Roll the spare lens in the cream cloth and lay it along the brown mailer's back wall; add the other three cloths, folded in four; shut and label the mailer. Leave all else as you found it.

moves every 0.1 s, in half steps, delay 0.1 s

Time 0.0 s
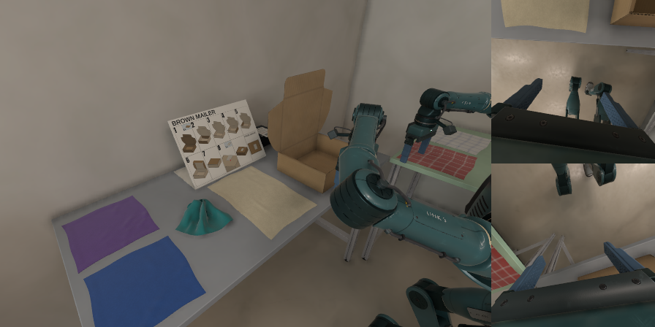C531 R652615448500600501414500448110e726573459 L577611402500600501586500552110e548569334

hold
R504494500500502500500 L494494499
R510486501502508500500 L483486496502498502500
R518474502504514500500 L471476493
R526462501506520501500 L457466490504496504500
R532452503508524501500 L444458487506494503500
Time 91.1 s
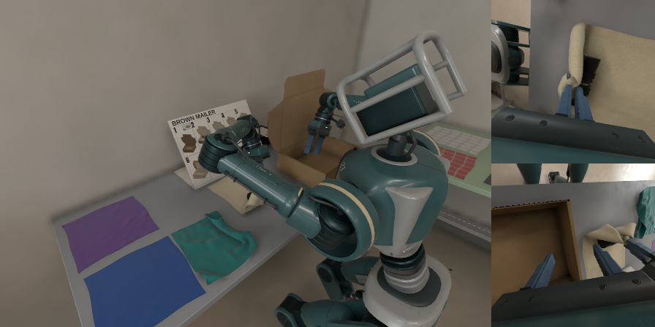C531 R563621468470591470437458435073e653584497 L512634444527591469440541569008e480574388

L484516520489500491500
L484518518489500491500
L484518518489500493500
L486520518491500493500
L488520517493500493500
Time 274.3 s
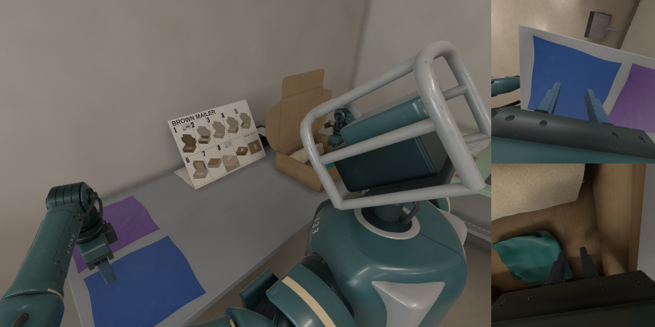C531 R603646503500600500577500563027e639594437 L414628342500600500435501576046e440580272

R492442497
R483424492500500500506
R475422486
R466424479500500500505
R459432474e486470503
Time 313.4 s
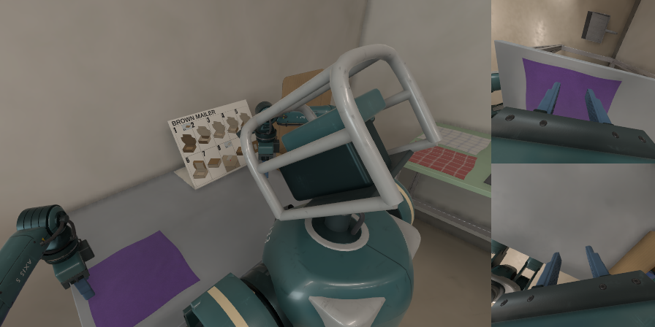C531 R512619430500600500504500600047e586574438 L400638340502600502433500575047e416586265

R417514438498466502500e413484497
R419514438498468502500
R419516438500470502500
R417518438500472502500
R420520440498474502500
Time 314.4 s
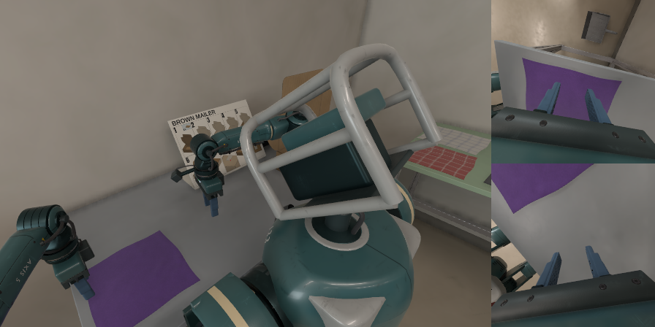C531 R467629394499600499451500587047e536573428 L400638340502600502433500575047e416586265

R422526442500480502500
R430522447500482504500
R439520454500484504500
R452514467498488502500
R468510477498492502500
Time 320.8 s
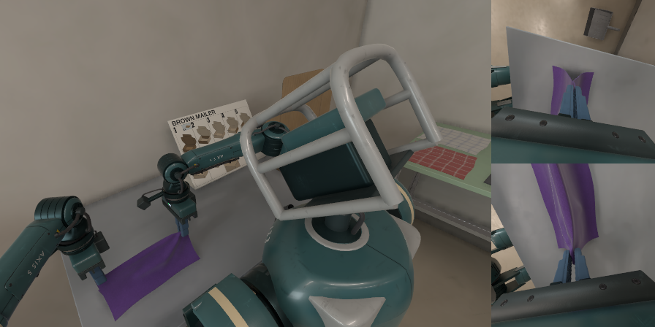C531 R452632377497600498434500575009e518578415 L409632342502600502434500575002e416585266

R552450513 L550450513
R556462514e547470527 L554462517500502500500
R560478520500502498500 L561478522
R565490524 L565492524e501474528
R567496527 L567496527
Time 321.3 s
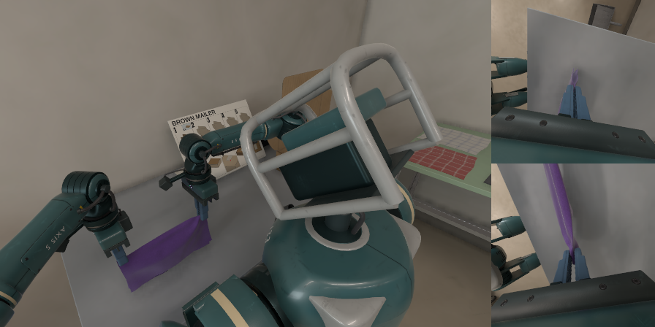C531 R467622382497600498434500575009e531570423 L425622347502600502434500575002e416579271

R569496527 L567496527
R569498527 L567500527
R569498527 L567500529
R569498527 L567498527e507470550
R571498527 L569498527e511468551
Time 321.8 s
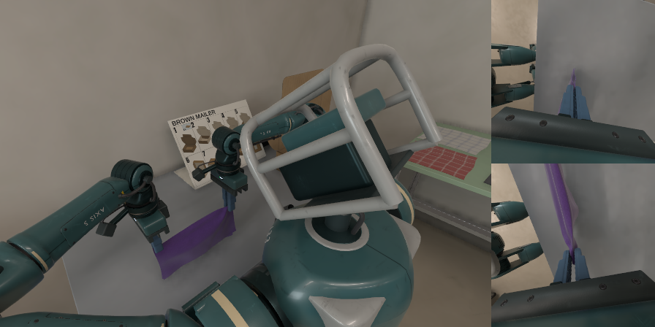C531 R486621390497600498434500575009e548570433 L443622355502600502434500575002e416572282

R571498527 L569498527e514470555
R569500527 L567498527e514474557
R561502526498502498500 L559500526498500498500e514478555
R551504523496502496500 L551504523496500496500e513484551
R538504518496500496500 L536506520498500496500e510490537
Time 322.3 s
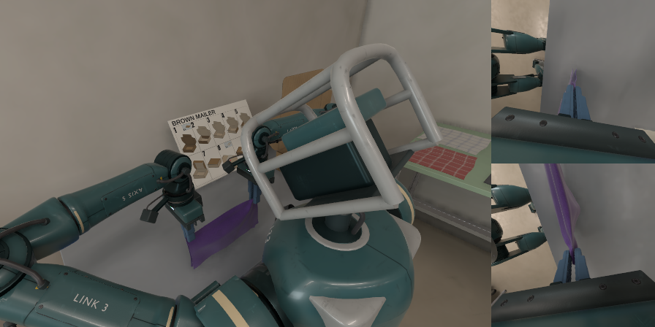C531 R505621397498600497435501576009e568573439 L462621363503600501434501575002e419564297

R525504514498500496500 L523506514498500496500
R511508511498500496500 L509508511498502496500
R497512510495500494500 L495510511496500496500
R485516516493500493500 L485516516493500495500
R482522522491500493500 L482524520491500493500
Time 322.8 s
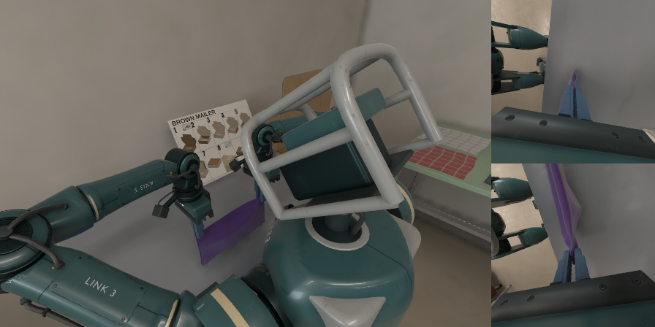C531 R508623401502600493435507576009e574576440 L465624367507600497435506575002e421563305

R481530526489500491500 L478530524489500491500
R479532526489500489500 L479532526487500489500
R479534526487500489500 L479534526487500489500
R479536526487500489500 L478534524487500489500
R480536524487500489500 L478534524487500487500
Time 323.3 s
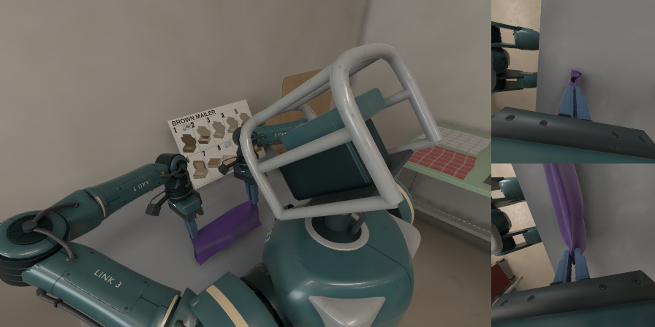C531 R502632408512597481436522574008e568582441 L459632374516598486436521574002e419570312

R480534524487500489500 L478534524487500487500
R480534524487500489500 L480534524487500489500
R480532524487500489500e468516497 L482532522487500489500
R482532524487500487500 L480532522487500489500
R482530522487500487500 L480532522485500487500
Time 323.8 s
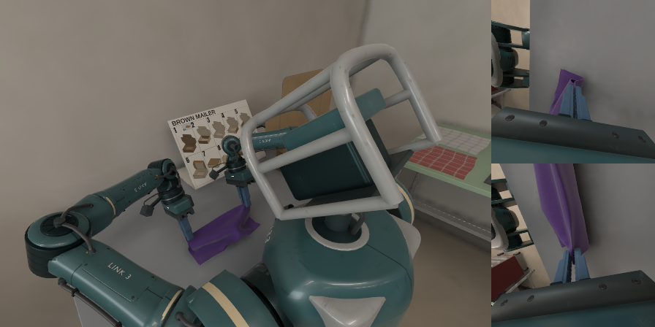C531 R496641415523592468440539570008e560589442 L453641380528592473439538570002e420579322

R482530522487500489500 L480530524485500487500
R482530524487500489500 L480530524487500489500
R482526522489500489500 L482526522489500491500
R484522520491500491500 L484522520489500491500
R488516517493500495500 L485516516491500493500
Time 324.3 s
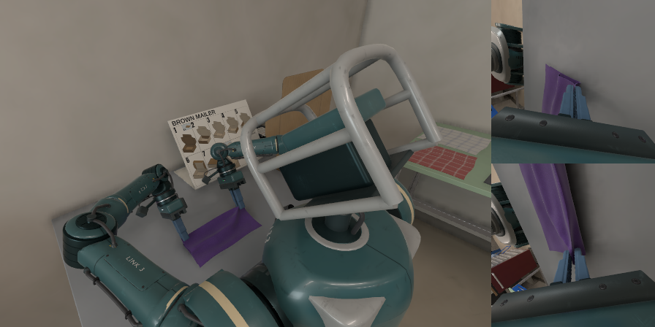C531 R491649421533584457445554564008e549595439 L448649386538584462445554564002e423589333

R491512513496500496500 L489510511496500496500
L495506507
R498502502500500498500
R500500500
hold
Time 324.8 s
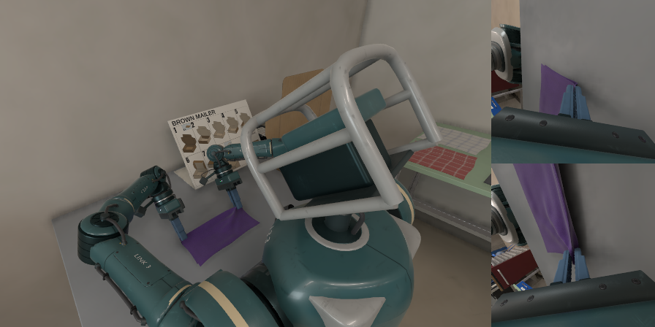C531 R489651423535582454447558562008e545598438 L446652389540582459446557562002e426593337

hold
hold
R498500502500500500510 L498498502500500500509
R498498504500500500514 L496496502500500500518
R496498504502500502500 L496496502
R496496504504500504508 L498496504502502502512
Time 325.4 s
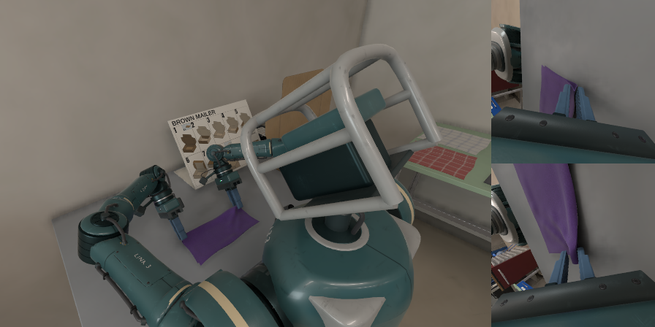C531 R489651423535582454447557562022e544598438 L446651389540582459446557562017e426592337

R496498502507500505500 L498498504507502505500e499482494
R496498504509500509500 L498498504511500509500
R495500509516500515500 L493502507516500515500
R489504513522500518500 L489504513522500518500
R485504516524500520500 L485504516524500520500
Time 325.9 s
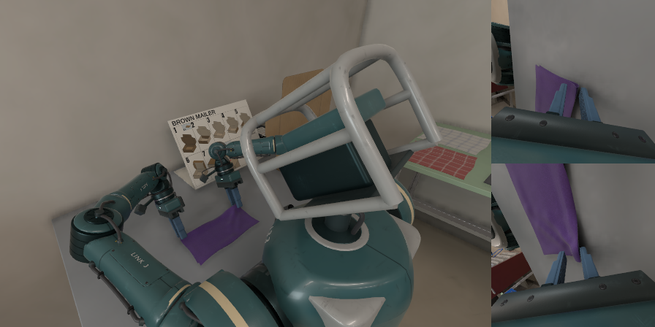C531 R488651425527589464442545568027e547596439 L444651391532589468442545568024e425588335

R484504520524500520500 L484504520524500520500
R484504522522500520500 L484504520522498518500
R484502520520500518500 L484502520522500518500
R484494518518500514500 L484494520518500516500
R485484516515500511504 L486486518513500511500
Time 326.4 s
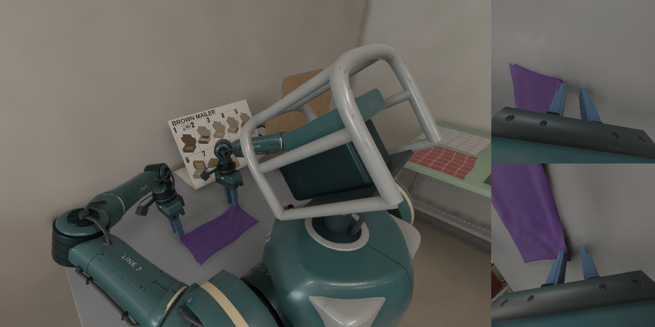C531 R483651430509598483436519574027e553592440 L440651396515598488436518575024e423583330

R493476509511500507500 L489486509509500507500
R500468500507500505511 L494484501506500503503
R504454496505502506500e514468499 L496478496504500504500
R503446492507504505503e518468498 L494470497504500504500
R503452488506514503500e512472497 L492464497504500504500
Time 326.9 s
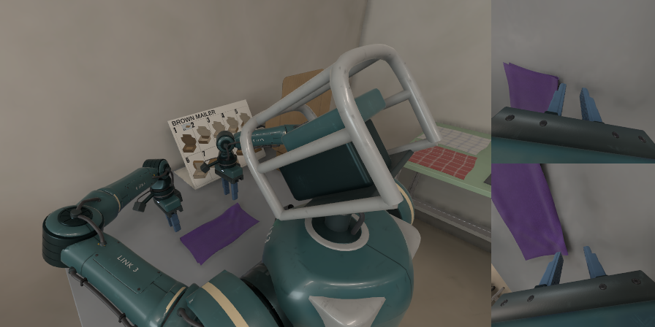C531 R482642431502600492436508576042e556587440 L437646397509599495435509575027e422580327

R502464482504524502503 L491462493505500506503
R502474480504530500500 L491464487505500506500
R502480478504534500503 L490464483504500504500
R502482478504534500500 L492468477502500502500
R502482478502532498500 L491472471500500502500
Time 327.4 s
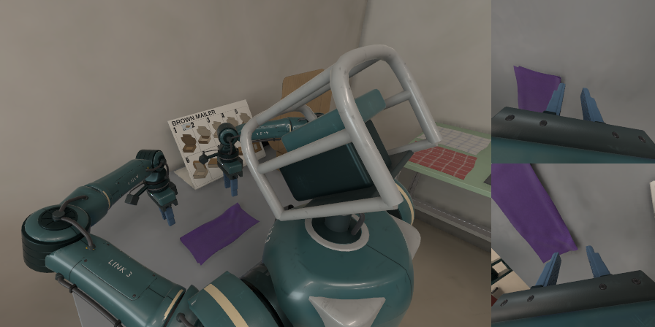C531 R483633426500600496457503590048e558581439 L435636394505600500435503576030e421575321

R502480480502532498500 L491474469500500502500
R500480478504534500505 L491476467500500502500
R500482478504534500500 L493474467e497480466
R502482480502532500500 L492474465498500502500
R500486478502532500500 L491474467
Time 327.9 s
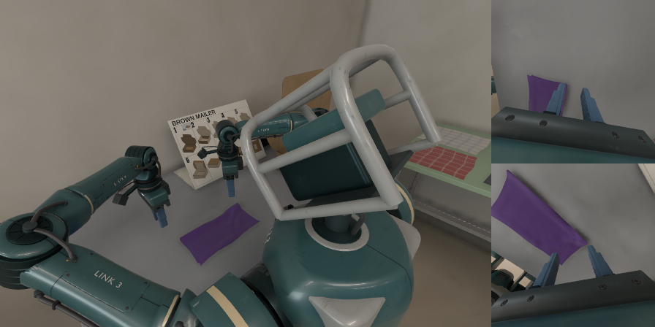C531 R483628420500600499488501599053e557576438 L433629385503600500435502576030e419570312

R494490477502534500500 L491474467500500502500
R489496475500534498500 L490476465500500502500
R487500475500534500500 L492476465500500502500
R487500475500534500500 L494476464
R487500475500532500500 L494476464
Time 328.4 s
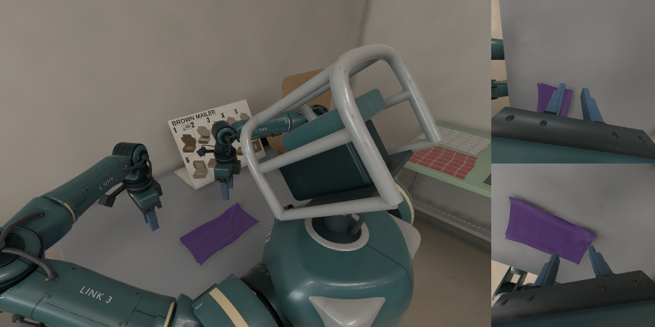C531 R481626413500600500521500598053e554573436 L431622375501600500435500576030e418568302

R487500475500532500500 L496478464498500502500
R487500473500532500500e483484488 L498480464
R487500473500534500500e482482486 L500480462500500500500
R487500473500534500500 L500480460
R487500475500534500500 L500480462
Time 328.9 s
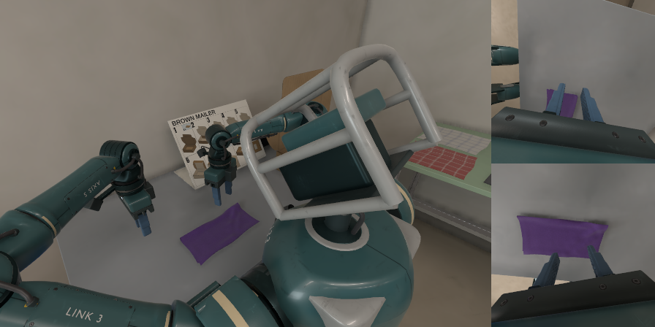C531 R478626406500600500551500586053e549569433 L430616364500600500435500576030e418567292

R488500477500532500500 L500480464
R488498477500530500500 L501482466
R490498479500526500500 L499484470
R493500487500520500500 L500490478
R495500490500512500500 L500492484
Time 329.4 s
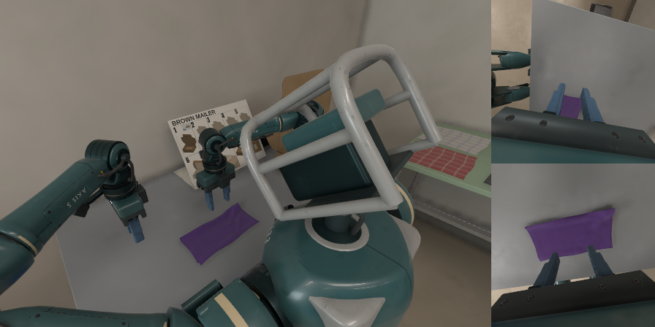C531 R475626400500600500573500568053e545566429 L430611355500600500435500576030e418568282

R498500496500506500500
R500500498
hold
hold
R498534502500498500500
R498566504500496500500
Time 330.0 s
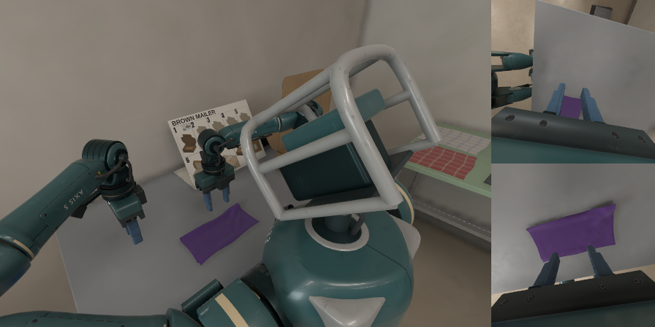C531 R475626399500600500576500565053e544566429 L430610354500600500435500576030e418568281

R499578506500496500500
R498576504500496500500
R498578502
R498570502500498502500
R500548500
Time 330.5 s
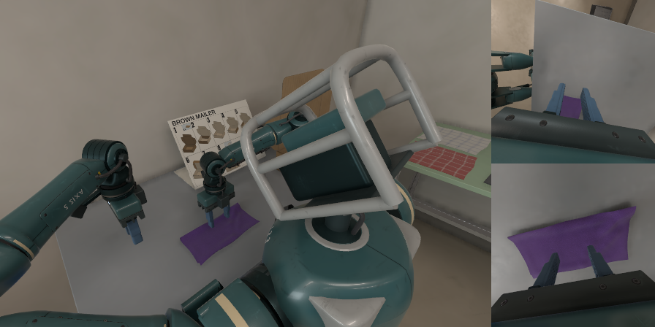C531 R474647400501600500574500568053e540575431 L430610354500600500435500576030e418568281

R502526500500500500500
R500512500
R500506500500500500494
hold
R502504498500500500490
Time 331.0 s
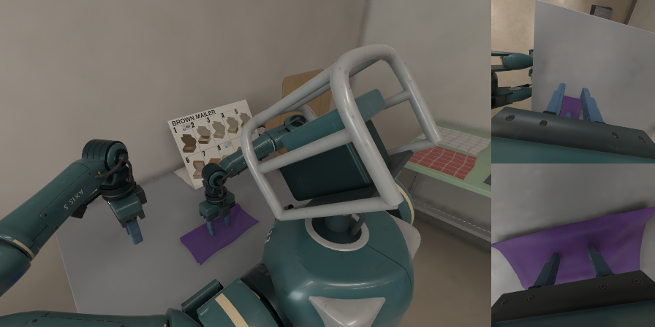C531 R474654400500600500573500568053e539579432 L430610354500600500435500576030e418568281

hold
R504504498500500500490
hold
R504504498500500498493
L500500500
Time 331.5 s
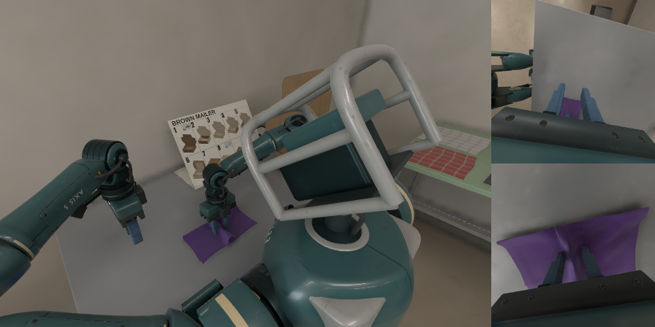C531 R474654399499600500573501568033e540579432 L430610354500600500435500576030e418568281

R504504498500500498493
hold
R504504498500500500493
R504504496
R504504498500500500495
